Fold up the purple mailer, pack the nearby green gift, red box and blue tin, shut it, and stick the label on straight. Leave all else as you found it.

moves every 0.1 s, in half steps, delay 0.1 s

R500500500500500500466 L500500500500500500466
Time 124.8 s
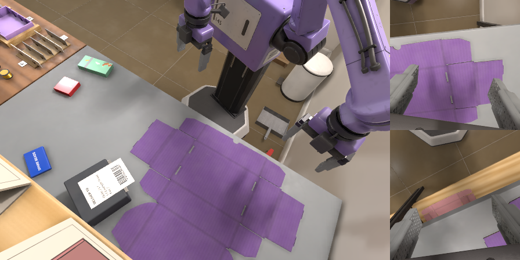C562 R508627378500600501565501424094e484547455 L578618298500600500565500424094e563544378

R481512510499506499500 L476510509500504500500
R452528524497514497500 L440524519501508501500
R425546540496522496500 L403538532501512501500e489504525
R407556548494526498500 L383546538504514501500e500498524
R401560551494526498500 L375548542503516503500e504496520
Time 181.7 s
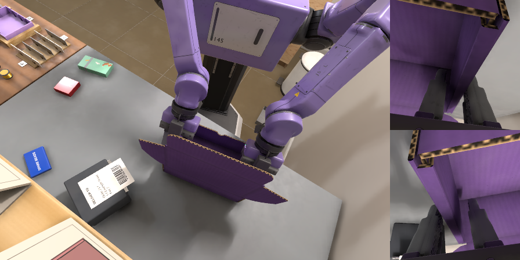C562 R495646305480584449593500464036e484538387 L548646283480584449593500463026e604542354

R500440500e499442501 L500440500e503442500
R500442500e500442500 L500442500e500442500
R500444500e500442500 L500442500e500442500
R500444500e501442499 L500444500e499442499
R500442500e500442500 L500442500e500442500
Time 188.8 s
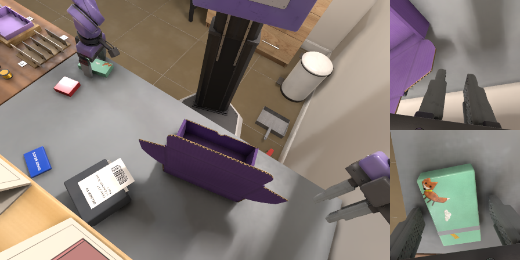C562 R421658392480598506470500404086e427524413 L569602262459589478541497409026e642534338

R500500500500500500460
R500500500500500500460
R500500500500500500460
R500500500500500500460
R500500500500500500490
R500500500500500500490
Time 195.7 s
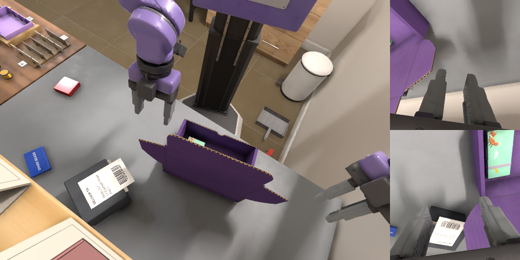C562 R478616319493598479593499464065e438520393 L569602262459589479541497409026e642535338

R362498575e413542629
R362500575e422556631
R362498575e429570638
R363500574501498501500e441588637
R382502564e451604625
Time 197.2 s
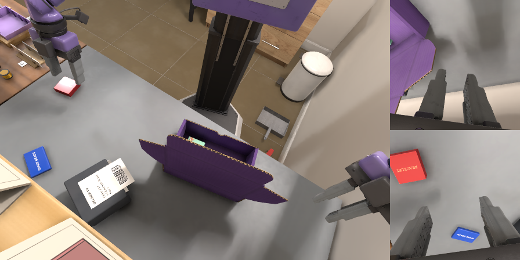C562 R417633354494598479594499465065e426587450 L569602262459589478541497409026e642535338

R414610568e551562542
R437582551
R464550532
R485522514500500503500
hold
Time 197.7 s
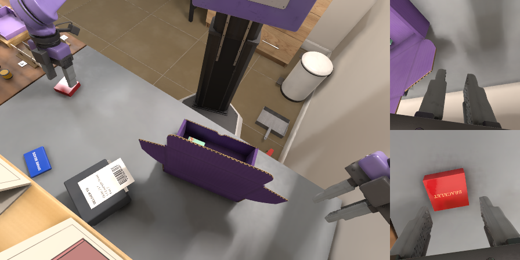C562 R404649365493598480594499465065e433595456 L569602262459589478541497409026e642535338

R499502501
hold
R500502503500500500523
R500508506
R501518508503498500500
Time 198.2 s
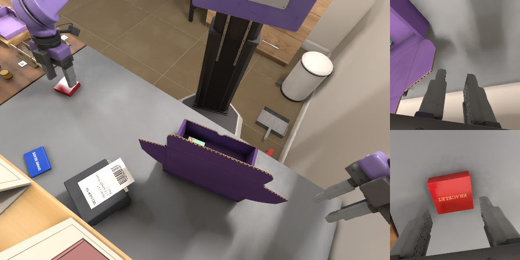C562 R403650365493598480594500465065e433596456 L569602262459589478541497409026e642535338

R500530506
R499540504e507512498
R499542501
R501538501
R500524500
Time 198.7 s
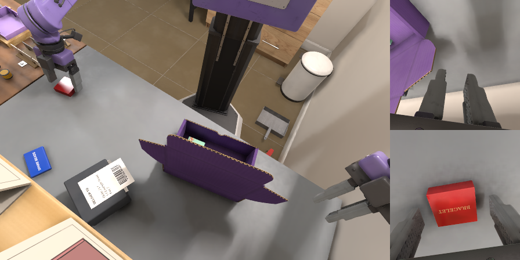C562 R403657366493598481594500466088e434597456 L569602262459589478541497409026e642534338

R501514501
hold
hold
hold
hold
R500500500500500500460
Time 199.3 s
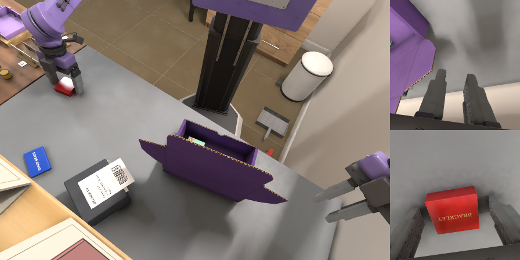C562 R403658366493598481594500466088e435598456 L569602262459589478541497409026e642535338

R500500500500500500460
R500500500500500500460
R500500500500500500460
R500498500500500500490
R500498500500500500490
R500498500500500500490
hold
R504482498
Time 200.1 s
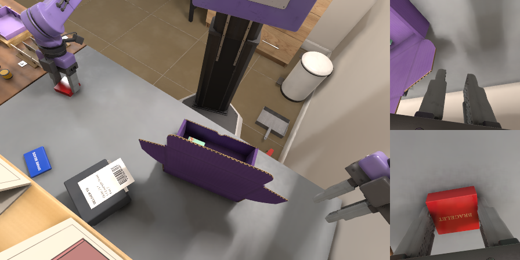C562 R403658366493598481594500466056e434598456 L569602262459589478541497409026e642535338

R508452497e496490504
R529426488e489480504
R564416476e483474498
R595418461e472466489
R617420452e463458475
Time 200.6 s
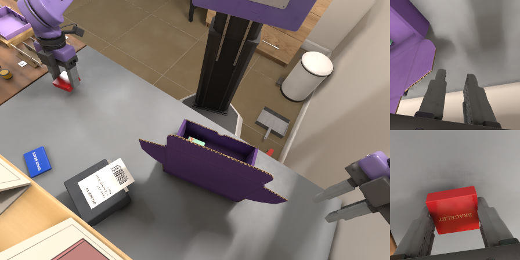C562 R411647363492598481594501466056e432594456 L569602262459589478541497409026e642534338

R626422448e455448460
R629422448500500497500e449434449
R624430450e441406437
R620446449e435364416
R612462449e440310396
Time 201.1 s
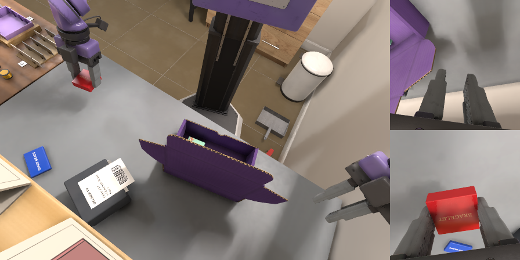C562 R434632353492598481594501466056e422579446 L569602262459589478541497409026e642534338

R604480448500502500500e459280371
R600494447
R608504441
R623510430
R631512424e560406326
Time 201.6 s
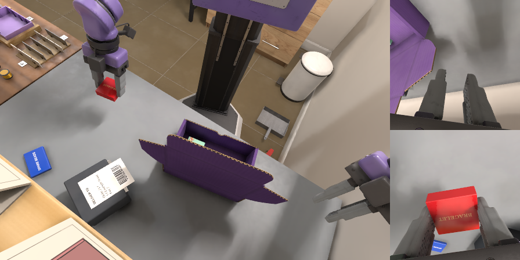C562 R454630342491598481593502464056e419541417 L569602262459589478541497409026e642534338

R638512419498500496500e573438330
R641512419e582460343
R641510419e593474353
R640510420e598488365
R640510420e603498377
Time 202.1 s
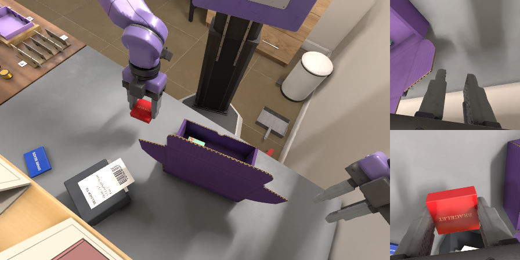C562 R480633327491598481593501464056e436532386 L569602262459589478541497409026e642534338

R641508422500500497500e606508389
R641508422e613514399
R640506423e613522411
R640508423e615528421
R640506423e616538429
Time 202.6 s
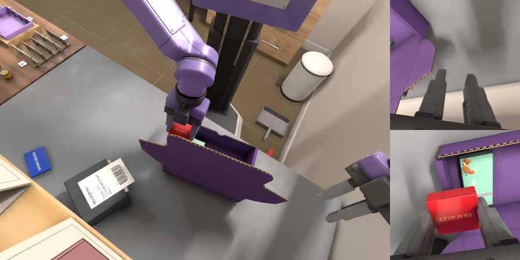C562 R507635312492598482593501464056e457534366 L569602262459589478541497409026e642534338

R638506422499502499500e619544437
R622504431
R584502454
hold
hold
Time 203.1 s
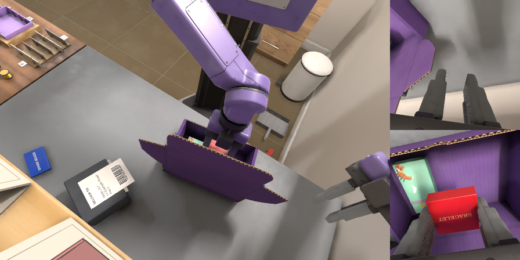C562 R528636301492598482593501463056e475541358 L569602262459589478541497409026e642534338

hold
R499500499499500499500
hold
hold
hold
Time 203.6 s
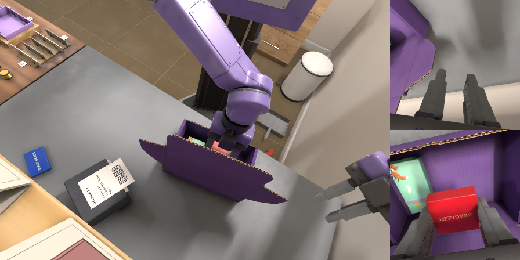C562 R528636300493598481593500463056e475541358 L569602262459589478541497409026e642534338

R499540501
R499580501e515546486
R499612501e522568482
R501612499e523572483
R500590500e518556489
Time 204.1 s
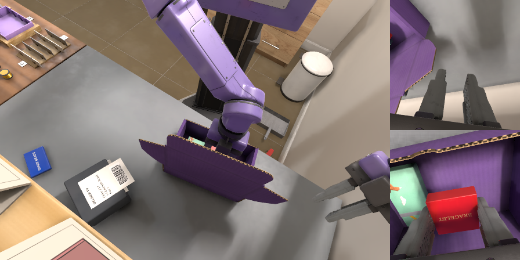C562 R528649300492598482593500463056e478549355 L569602262459589478541497409026e642534338

R501564501e514540493
R500536503e508522497
Re504510498
hold
hold
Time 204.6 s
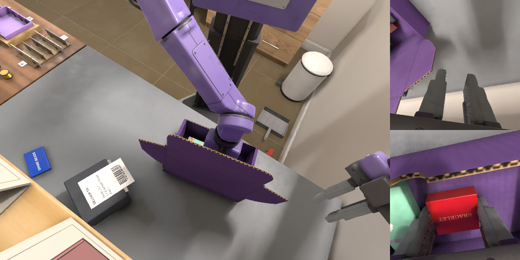C562 R528658301493598481593500463056e480554354 L569602262459589478541497409026e642534338

hold
hold
R500500500500500500510
hold
R500494500
R500466500
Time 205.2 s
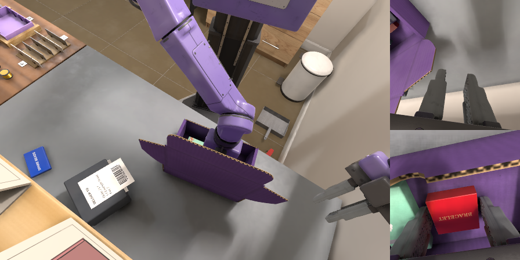C562 R528658301493598481593500463066e480554354 L569602262459589478541497409026e642534338

R500428500e482456508
R500390500e475436513
R493372502e470424519
R458394511499506501500e452424527
R416428519497512503500e433436534
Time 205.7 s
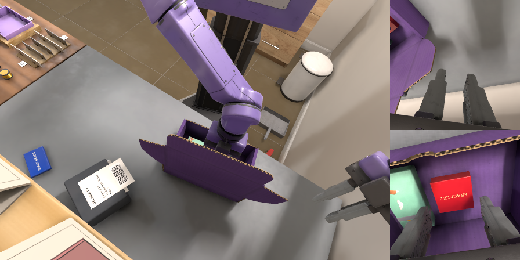C562 R527642300493598481593500463066e475543357 L569602262459589479541497409026e642535338

R379466529497516503500e415452539
R357486532497520503500e406462545
R349494535497520503500e404468551
R346498538496522504500e407474557
R346498538496522504500e410476562
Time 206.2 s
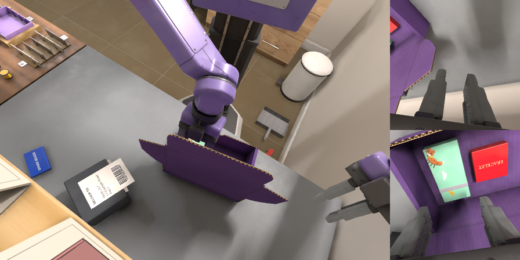C562 R504635305489597479588500453066e457534366 L569602262459589479541497409026e642534338

R348498536496522504500e413484565
R345498531496522504500e416490568
R344500522496522504500e422498567
R342500510496522504500e432506562
R344500498496522504500e441514555
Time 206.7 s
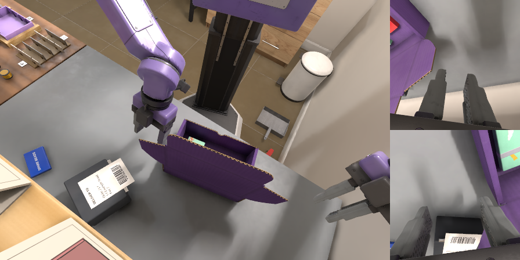C562 R474635311483596478581501441066e441532379 L569602262459589478541497409026e642534338

R345500488496522504500e449518549
R346502484496520504500e456522541
R346514478496520504500e465530528
R350528474496520504500e474538514
R352542471495522506500e483548498
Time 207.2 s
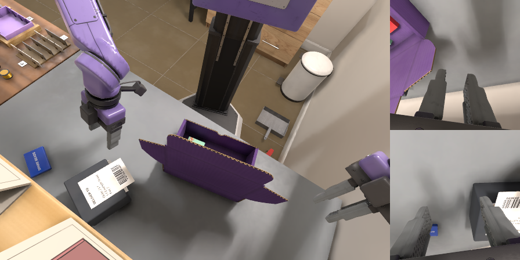C562 R442636308477595478571501429066e433537387 L569602262459589478541497409026e642534338

R355548468495522506500e491550489 L500500500
R356552466495522506500e496558480
R358554465495522506500e501566474
R358554465495522506500
R363552467495520506500
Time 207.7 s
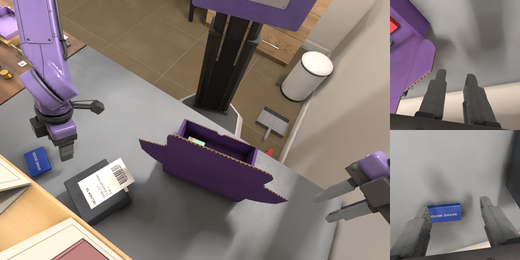C562 R417645303472594480561501421066e432549383 L569602262459589478541497409026e642534338

R399538475495514503500
hold
hold
hold
hold
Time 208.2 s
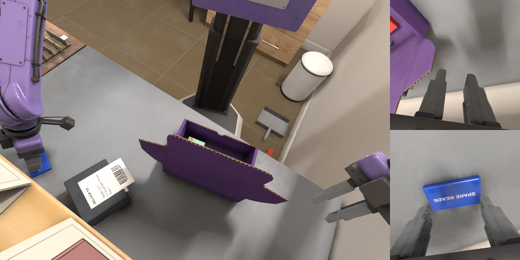C562 R401651299469593480554500416066e433556380 L569602262459589478541497409026e642534338

R500500500
R499502499500500500528
R499510499
R497518500500498500500
R500524500
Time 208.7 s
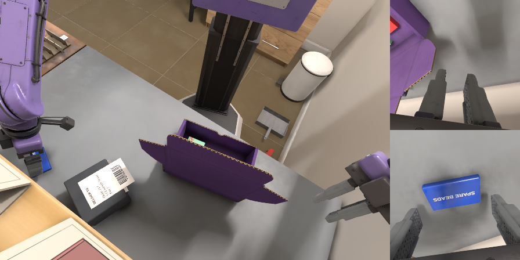C562 R401652299469593480555500416094e433557380 L569602262459589478541497409026e642534338

R499526501
R500528500
R500530500
R500522500
hold
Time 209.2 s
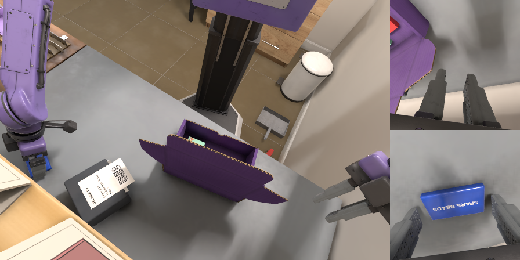C562 R401657299469593479555500417094e435560378 L569602262459589478541497409026e642534338

hold
hold
R500500500
hold
R500500500500500500460
R500500500500500500460
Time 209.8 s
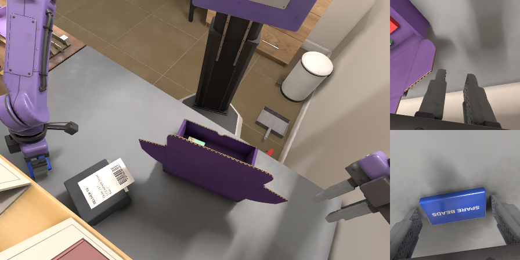C562 R401658299469593479555500417080e435560378 L569602262459589478541497409026e642534338

R500500500500500500460
R500500500500500500490
R500500500500500500490
R500500500500500500490
R501494501
R504470501500498500500
R513442503500494500500e482458524
R543434511500480500500e474442536
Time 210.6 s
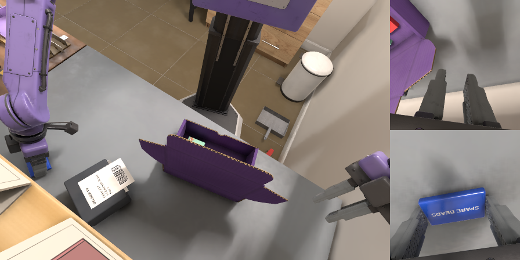C562 R401656299469593479556500417079e434558379 L569602262459589479541497409026e642534338

R575438521500466500500e470436546
R601452528500454500500e470444549
R614458528500450500500e475448550
R618462529503448500500e479460545
R618462529501446499500
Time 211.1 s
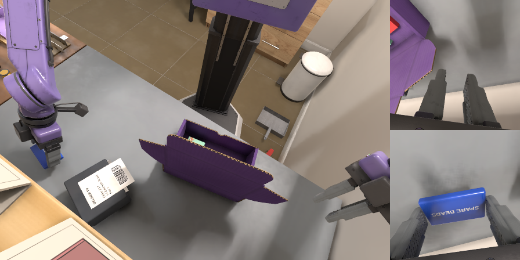C562 R416645303474593472574500432079e428547389 L569602262459589479541497409026e642534338

R620462531501446499500
R620462531500446500500
R621466529500446500500e490480529
R622470525500446500500e494482522
R623476518500446500500e499490507
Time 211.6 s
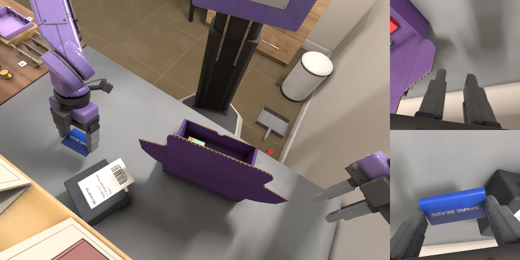C562 R439638308486593465593500463079e426541396 L569602262459589479541497409026e642534338

R625482512500446500500e507490493
R628484509500444500500e512488484
R629488508501446499500e517490475
R629486508501446499500e518494471
R628486506501446499500
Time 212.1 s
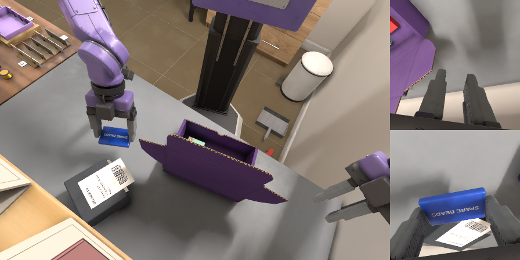C562 R463635310499593462600500498079e428539392 L569602262459589478541497409026e642535338

R627486508500446500500
R627488508500446500500
R626492502499446499500
R624496492499446499500e539504447
R622500480499446499500e546514439
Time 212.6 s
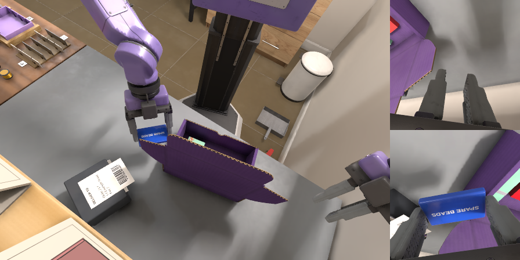C562 R488633311512593465594501534079e434538384 L569602262459589478541497409026e642534338

R621502468500446500500e551524433
R620504464500446500500e558528431
R619506461500448500500e560536433
R619506461499448499500
R618506460499448499500
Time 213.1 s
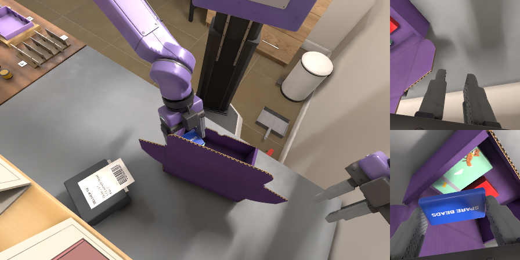C562 R511633306523593472576500565079e445543371 L569602262459589478541497409026e642534338

R616506459499446499500
R618506460499446499500e575556446
R618506460499446499500e583560448
R612506463499450499500e586558454
R580504472499464499500e566544468
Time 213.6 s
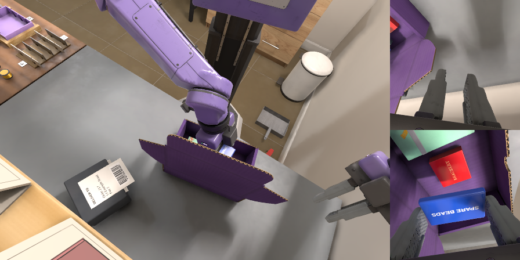C562 R534635298532593482548500588079e461553360 L569602262459589478541497409026e642535338

R546502484
R515500495500492500500
R501500499
hold
R500500500500500500500
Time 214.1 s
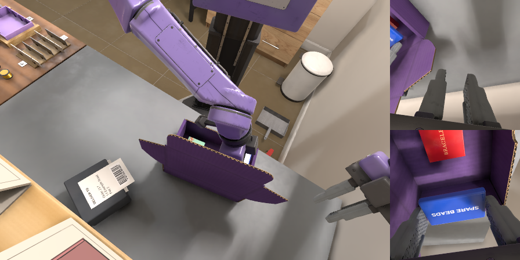C562 R542635295535593487537500593079e466556358 L569602262459589478541497409026e642535338

R500506500
R500540500
R499580499
R499608499
R500612500e522566496
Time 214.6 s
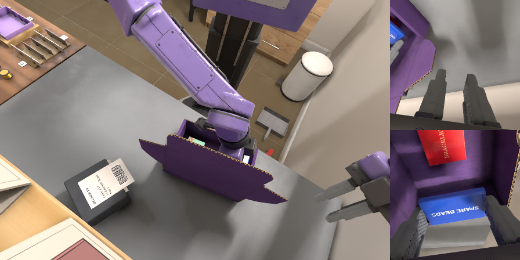C562 R542642295535593487536499593079e467561357 L569602263459589478541497409026e642535338

R500590500e517558499
R500566503
R499536501
R499518501
hold
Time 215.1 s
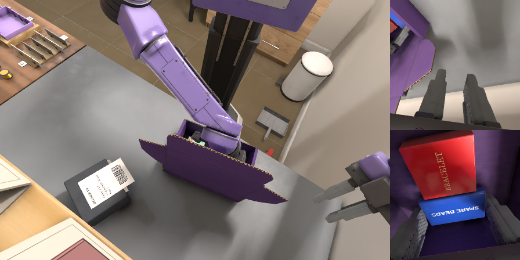C562 R542657295535593487537500593079e470569357 L569602262459589478541497409026e642534338

hold
hold
hold
R499500501500500500510 L497514537501484499519
R499496501 L493532574504470498500
R499476501 L491546607505456497500
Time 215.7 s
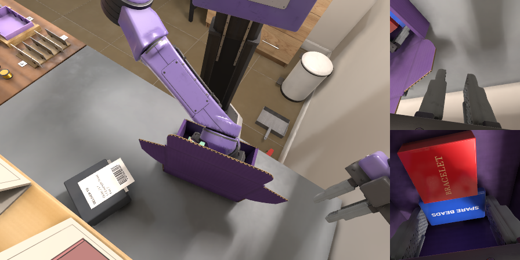C562 R542657295535593487537500593089e470569357 L569603264460589477544497410045e643532340

R500450503 L490550620508452497500e502436537
R500420500 L489550624508450497500e481428534
R499402499 L489552624508450497500e459420531
R500390497 L489554624508450497500e431412530
R500390500 L491554625510450495500e407408530
